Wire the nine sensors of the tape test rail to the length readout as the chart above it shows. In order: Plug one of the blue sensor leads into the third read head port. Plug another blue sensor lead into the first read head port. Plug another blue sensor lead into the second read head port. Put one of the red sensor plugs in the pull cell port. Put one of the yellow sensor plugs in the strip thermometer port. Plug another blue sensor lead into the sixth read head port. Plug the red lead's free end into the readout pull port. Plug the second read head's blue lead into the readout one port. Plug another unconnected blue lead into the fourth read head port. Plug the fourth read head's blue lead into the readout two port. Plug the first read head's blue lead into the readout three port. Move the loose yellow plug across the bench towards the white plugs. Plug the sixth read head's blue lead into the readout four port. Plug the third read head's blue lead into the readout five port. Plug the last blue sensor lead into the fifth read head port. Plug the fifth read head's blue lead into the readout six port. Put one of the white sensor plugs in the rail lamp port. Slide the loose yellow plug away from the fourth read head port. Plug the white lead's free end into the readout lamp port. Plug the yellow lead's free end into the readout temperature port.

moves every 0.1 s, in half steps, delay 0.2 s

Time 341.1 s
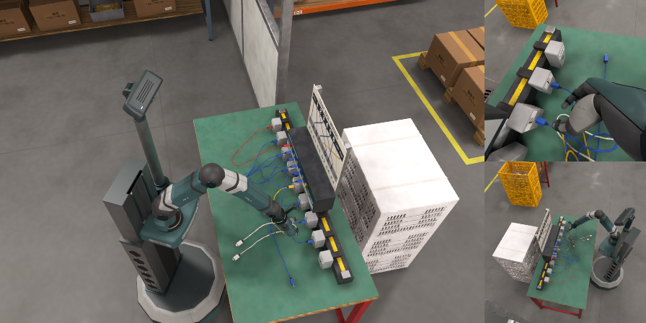C552 R553938487538573558530549418016t515525625i515569625m506544574e460824484

R493496435458446493500
R491496436456446495500
R491496439456448498500
R493498440455448499500
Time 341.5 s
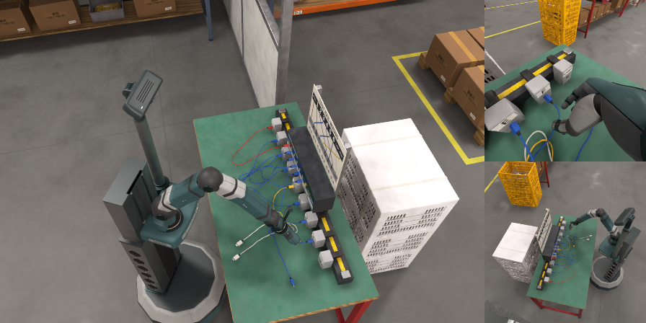C552 R552937475523585547559526424017t515525625i515569625m506544574e459823479

R493498440455448499500
R491498442453450500500
R491498445453450500500
R491500445452450502500
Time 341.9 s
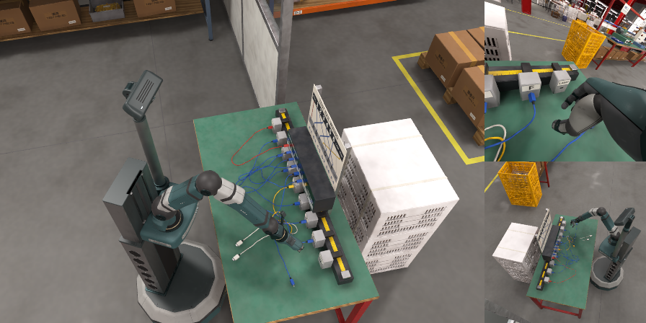C552 R550937461511597523585503447017t515525625i515569625m506544574e458823475

R491502445450452503500
R488502445452454505500
R488502445450454506500
R490506446448454506500
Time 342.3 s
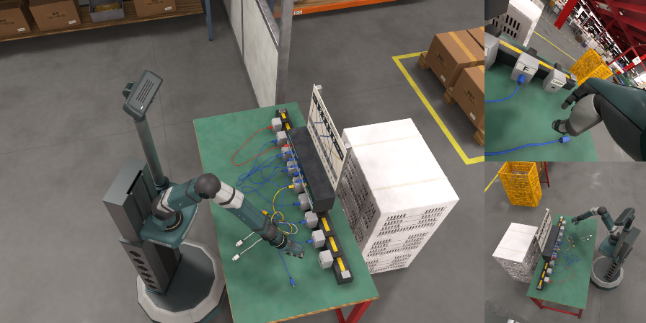C552 R548937449507599491598491481017t515525625i515569625m506544574e457824472

R488514445448456506500
R488524447449460507500
R491544462462470506500
R495560477479484504500
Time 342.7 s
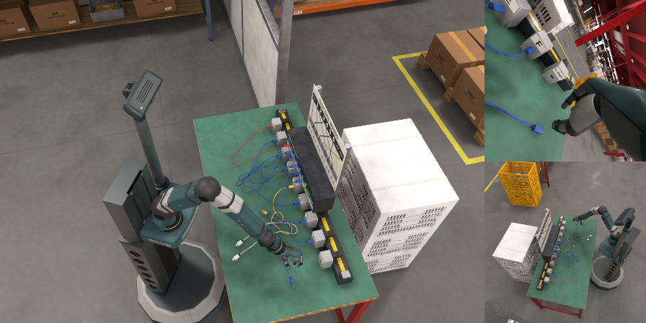C552 R547940435513588454598496520017t515525625i515569625m506544574e458825468

R497554489490494501500
R499538496
R499522499
R500512500500500500500
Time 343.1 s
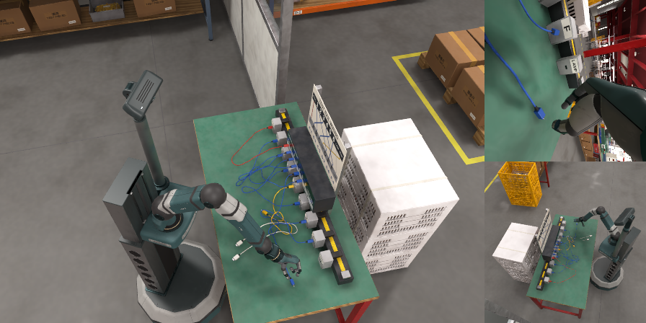C552 R546950431516583447596500528017t515525625i515569625m506544574e464832465

hold
hold
hold
R500514500504502502500
